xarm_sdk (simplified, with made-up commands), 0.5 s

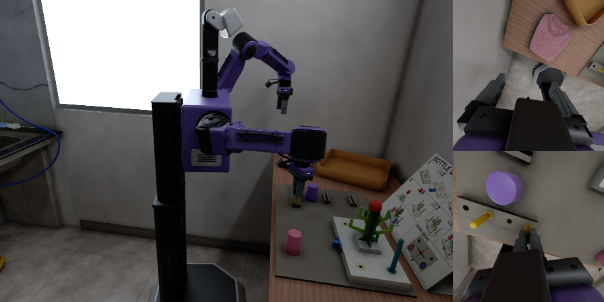R 411 -95 69, 0 0 -100, 32 -95 0, 11. L 428 402 291, 0 0 -100, 0 -100 0, 94. Base. Camera 71 -1102 639, 4 93 -37, 100 -3 3
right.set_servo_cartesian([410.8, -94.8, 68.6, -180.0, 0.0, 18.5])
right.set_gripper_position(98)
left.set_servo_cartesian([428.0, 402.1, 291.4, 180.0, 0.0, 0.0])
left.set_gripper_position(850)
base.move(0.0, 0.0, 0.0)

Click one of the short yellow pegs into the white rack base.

right.set_servo_cartesian([407.6, -152.1, 132.2, -180.0, -0.1, 18.5])
right.set_gripper_position(1)
left.set_servo_cartesian([427.7, 402.2, 291.5, 180.0, 0.0, 0.0])
